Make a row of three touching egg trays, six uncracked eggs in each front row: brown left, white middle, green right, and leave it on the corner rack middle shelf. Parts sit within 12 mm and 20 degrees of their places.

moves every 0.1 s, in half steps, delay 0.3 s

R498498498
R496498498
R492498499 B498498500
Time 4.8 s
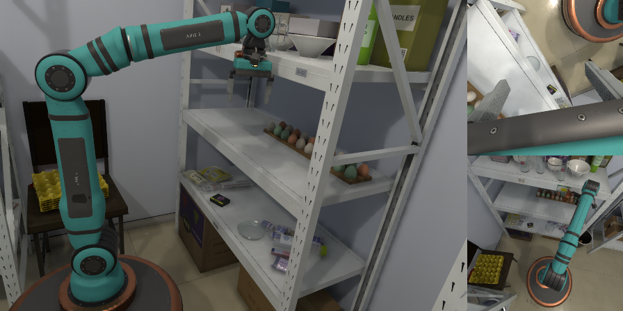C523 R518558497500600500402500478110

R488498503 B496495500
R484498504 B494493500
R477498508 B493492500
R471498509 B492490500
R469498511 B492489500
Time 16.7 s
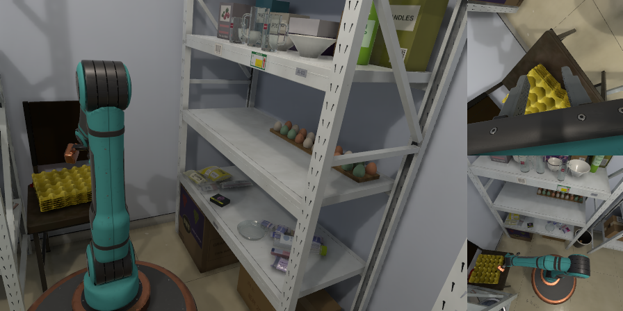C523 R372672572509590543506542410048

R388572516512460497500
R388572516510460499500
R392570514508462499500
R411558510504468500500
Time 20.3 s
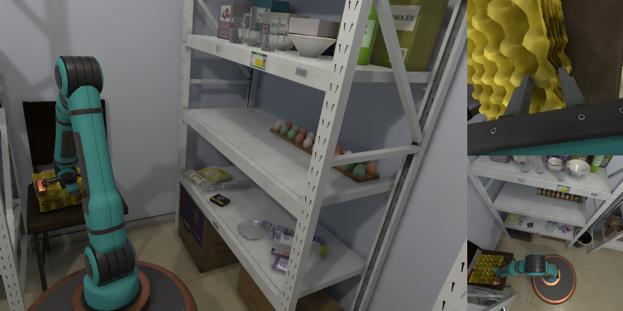C523 R329710587487584553551551431039

R502498498500500500497
hold
hold
R502498500500500500497
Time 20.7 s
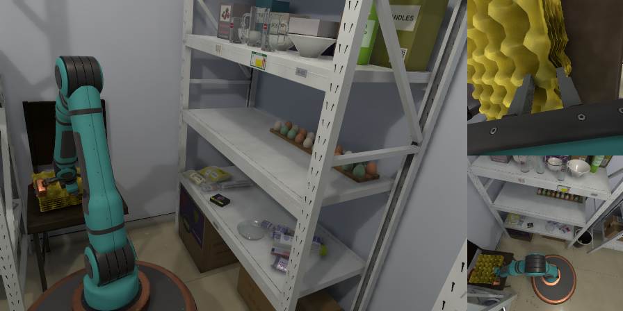C523 R329710586488584553551551431033

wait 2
R500482498
R500466498
R502444498
R502434498
R502438500
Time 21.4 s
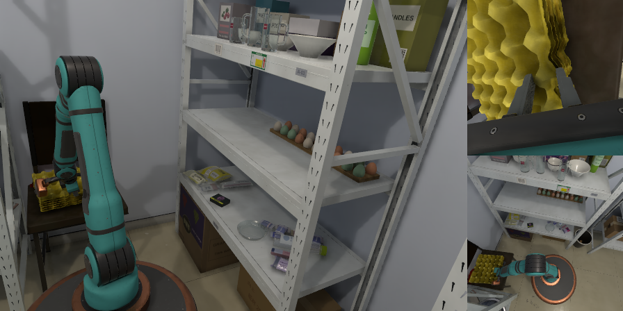C523 R329709586488584553551551431032

R500450500502500502500
R500470500
hold
hold
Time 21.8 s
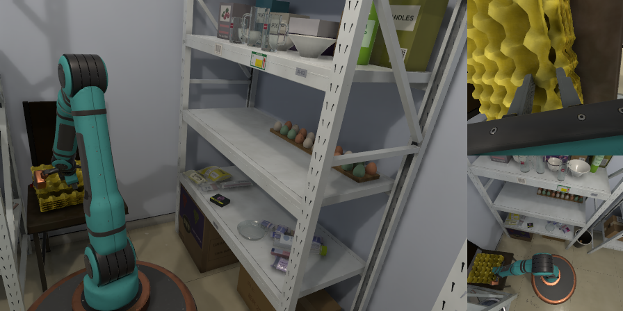C523 R329699586488584553551551431032

hold
R520480498502506502500
R543460496504514502500
R571434493504522502500
R589420490506526503500
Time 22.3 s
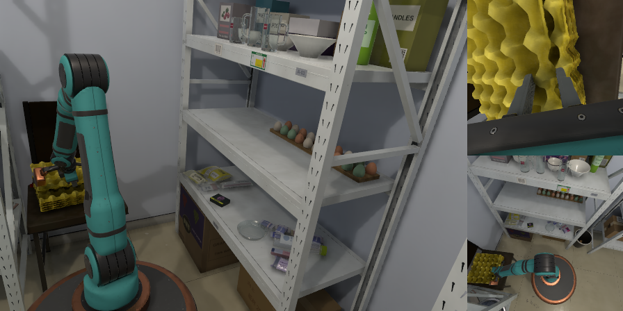C523 R329696586487584553551552431032

R599412489506530503500
R604410488508532503500
R604410488508532503500
R606410488508532503500
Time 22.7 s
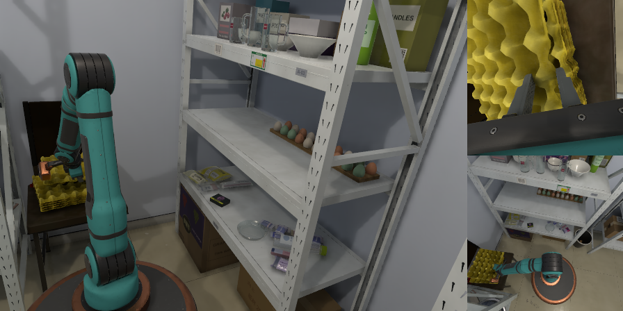C523 R339687585492583556542554426032

R605410490506532503500
R605410490506532501500
R607410490508532501500
R608410488508532499500
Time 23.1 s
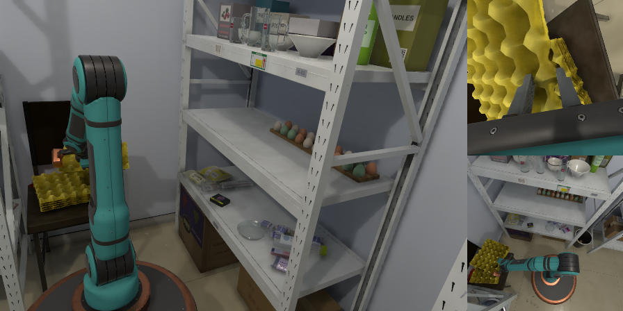C523 R358671583502580560525557422032

R608412488508532499500
R608412488506532499500
R610414488506532499500
R610414488506532499500
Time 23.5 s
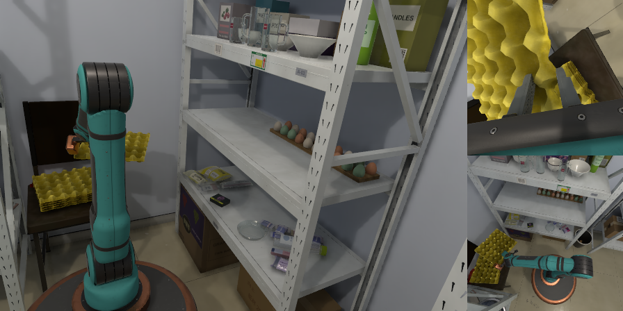C523 R378655582513578561509560421032

R612416488506532499500
R613420491506534499500
R617426491504534498500
R621432493504534498500
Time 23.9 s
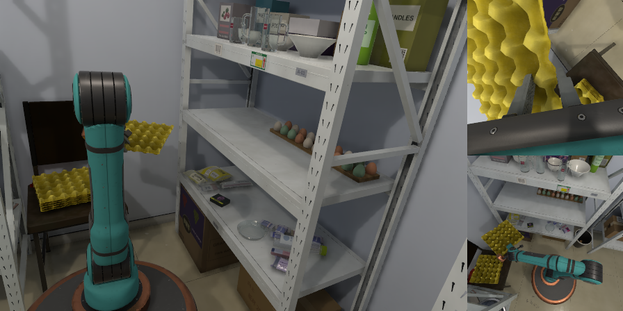C523 R397640580526576559493563422032

R625440494502532498500
R627444494500532498500
R629450494500532498500
R631454496500534498500
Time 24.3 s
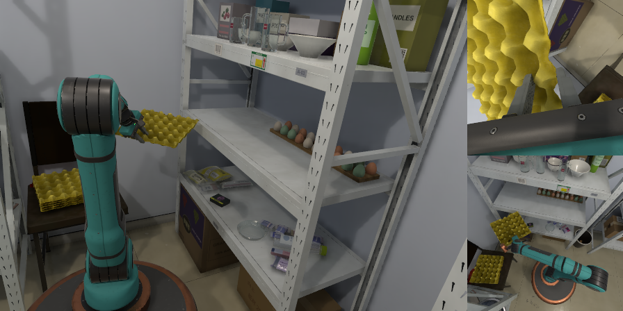C523 R418627578537575554477564427032

R633458498500534498500
R633462498498532498500
R633468498498532500500
R635474499496532500500
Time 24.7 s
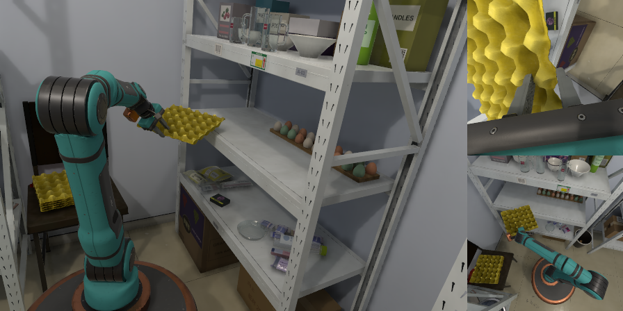C523 R439619577546575547465564432032

R637478501496532502500
R636482503496532502500
R634490505496532504500
R634498505493532505500
